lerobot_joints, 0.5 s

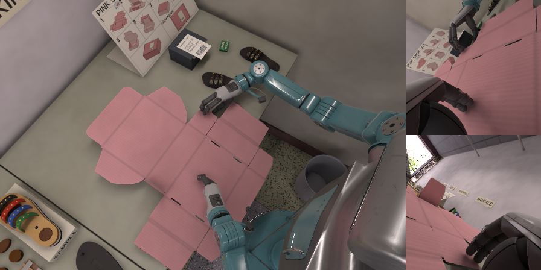R joints 34 25 -5 63 103 -68 -86, 576 -218 846, 32 59 -74, 36 65 67, 39, tips 15 20 124, 21 74 125, 4 74 125. L joints 11 18 -37 123 6 -62 -5, 426 50 819, 35 0 -94, -66 72 -24, 96, tips 14 13 123, 21 -105 124, 4 -107 126. Torso joints 286. Base. Camera 318 219 1818, 22 -32 -92, -85 -53 -1
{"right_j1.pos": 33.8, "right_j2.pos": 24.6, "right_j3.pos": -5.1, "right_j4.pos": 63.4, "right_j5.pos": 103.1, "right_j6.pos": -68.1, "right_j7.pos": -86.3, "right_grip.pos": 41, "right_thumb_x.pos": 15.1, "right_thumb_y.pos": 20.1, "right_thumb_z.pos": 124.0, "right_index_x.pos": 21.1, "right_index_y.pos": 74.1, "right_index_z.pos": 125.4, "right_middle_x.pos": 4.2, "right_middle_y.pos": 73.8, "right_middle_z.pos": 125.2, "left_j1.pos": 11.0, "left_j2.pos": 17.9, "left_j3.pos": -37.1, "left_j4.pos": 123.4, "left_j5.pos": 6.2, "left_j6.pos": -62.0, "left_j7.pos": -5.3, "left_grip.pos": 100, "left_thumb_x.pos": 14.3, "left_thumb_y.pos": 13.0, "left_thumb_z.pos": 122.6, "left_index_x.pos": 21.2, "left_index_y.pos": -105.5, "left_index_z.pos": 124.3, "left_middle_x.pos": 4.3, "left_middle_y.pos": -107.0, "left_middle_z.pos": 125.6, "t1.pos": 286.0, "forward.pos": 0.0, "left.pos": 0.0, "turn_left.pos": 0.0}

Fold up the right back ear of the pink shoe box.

{"right_j1.pos": 36.4, "right_j2.pos": 19.9, "right_j3.pos": -8.2, "right_j4.pos": 63.1, "right_j5.pos": 99.2, "right_j6.pos": -63.7, "right_j7.pos": -84.3, "right_grip.pos": 40, "right_thumb_x.pos": 15.2, "right_thumb_y.pos": 19.9, "right_thumb_z.pos": 124.0, "right_index_x.pos": 21.0, "right_index_y.pos": 73.9, "right_index_z.pos": 124.9, "right_middle_x.pos": 4.2, "right_middle_y.pos": 73.1, "right_middle_z.pos": 125.3, "left_j1.pos": 12.8, "left_j2.pos": 18.7, "left_j3.pos": -36.3, "left_j4.pos": 119.4, "left_j5.pos": 12.4, "left_j6.pos": -61.5, "left_j7.pos": -5.6, "left_grip.pos": 93, "left_thumb_x.pos": 22.4, "left_thumb_y.pos": 4.0, "left_thumb_z.pos": 125.6, "left_index_x.pos": 21.1, "left_index_y.pos": -105.5, "left_index_z.pos": 124.5, "left_middle_x.pos": 4.3, "left_middle_y.pos": -108.1, "left_middle_z.pos": 125.1, "t1.pos": 285.2, "forward.pos": 0.0, "left.pos": 0.0, "turn_left.pos": 0.0}
